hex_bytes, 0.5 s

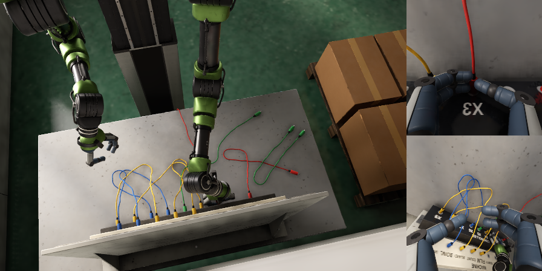R -343 1093 368, 22 96 -16, 56 1 83, 24, tips 0 -21 129, 12 20 131, -12 21 131. L 62 1268 233, 3 99 -14, 99 -2 11, 3, tips 0 9 126, 12 -11 129, -12 -13 131. Base. Camera 2153, 0 93 38, 100 0 0

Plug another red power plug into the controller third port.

800800800800800800CEC800800800800800800800800800800800800800800800FFF800800800800800800800800800800800800
